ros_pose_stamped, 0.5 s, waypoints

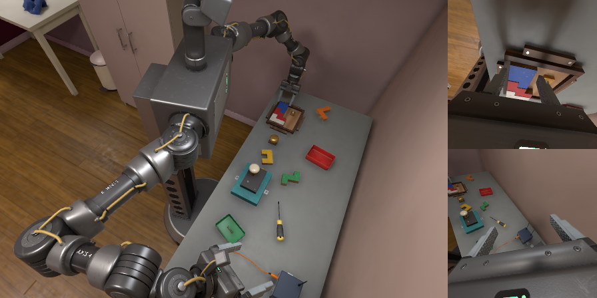R 325 -519 508, 71 48 -52, 68 -65 33, 110. L 409 518 48, -11 -41 -91, 96 -27 1, 62. Base. Camera 277 -649 1173, -11 55 -83, 98 22 2
right_pose: {position: {x: 0.3254, y: -0.5191, z: 0.5075}, orientation: {x: -0.767, y: -0.416, z: -0.486, w: 0.048}}
right_gripper: {position: 0.1100}
left_pose: {position: {x: 0.4089, y: 0.5176, z: 0.0484}, orientation: {x: 0.779, y: 0.588, z: -0.170, w: 0.132}}
left_gripper: {position: 0.0622}
base: {forward: 0.0000, left: 0.0000, turn_left: 0.000}

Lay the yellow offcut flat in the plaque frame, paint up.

right_pose: {position: {x: 0.3248, y: -0.5193, z: 0.5076}, orientation: {x: -0.767, y: -0.416, z: -0.487, w: 0.048}}
left_pose: {position: {x: 0.4046, y: 0.4499, z: 0.1175}, orientation: {x: 0.762, y: 0.618, z: -0.148, w: 0.122}}
left_gripper: {position: 0.0721}
